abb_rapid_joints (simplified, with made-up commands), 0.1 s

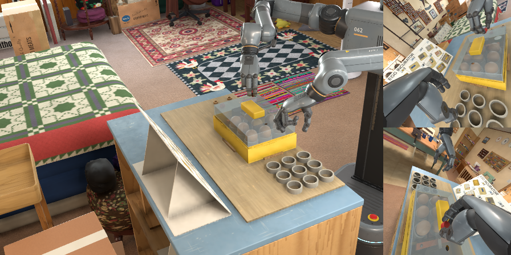R joints 62 90 -56 121 91 -51 13, 569 -229 964, 0 1 -100, 81 58 0, 13, tips 17 31 123, 25 61 125, 6 61 125, -14 43 56. L joints 95 49 -85 77 113 -50 -14, 696 53 973, 0 0 -100, -56 83 0, 51, tips 17 -13 124, 27 -80 124, 6 -80 125, -13 -40 67. Torso joints 561. Base. Camera 1677 761 1704, -54 -67 -51, -74 66 -9
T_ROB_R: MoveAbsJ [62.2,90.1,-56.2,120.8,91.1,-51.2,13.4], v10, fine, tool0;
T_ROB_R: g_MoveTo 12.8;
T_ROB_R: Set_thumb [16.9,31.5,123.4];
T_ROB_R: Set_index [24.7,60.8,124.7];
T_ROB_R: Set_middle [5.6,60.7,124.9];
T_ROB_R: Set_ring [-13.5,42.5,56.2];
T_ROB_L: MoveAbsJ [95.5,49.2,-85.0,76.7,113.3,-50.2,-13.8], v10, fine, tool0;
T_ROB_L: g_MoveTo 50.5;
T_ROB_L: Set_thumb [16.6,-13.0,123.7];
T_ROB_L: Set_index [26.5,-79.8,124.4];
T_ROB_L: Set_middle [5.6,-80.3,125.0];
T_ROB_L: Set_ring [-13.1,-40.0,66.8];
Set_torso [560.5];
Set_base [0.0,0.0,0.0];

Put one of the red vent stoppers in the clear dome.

T_ROB_R: MoveAbsJ [66.2,78.2,-57.3,115.1,86.1,-55.8,16.1], v500, fine, tool0;
T_ROB_R: g_MoveTo 0.0;
T_ROB_R: Set_thumb [18.7,49.1,117.6];
T_ROB_R: Set_index [23.7,52.7,122.2];
T_ROB_R: Set_middle [5.6,50.5,120.6];
T_ROB_R: Set_ring [-13.4,41.9,56.6];
T_ROB_L: MoveAbsJ [95.4,49.2,-84.9,76.6,113.4,-50.2,-14.0], v10, fine, tool0;
T_ROB_L: g_MoveTo 50.2;
T_ROB_L: Set_thumb [16.8,-12.7,123.7];
T_ROB_L: Set_index [26.4,-79.5,124.5];
T_ROB_L: Set_ring [-13.1,-40.0,66.9];
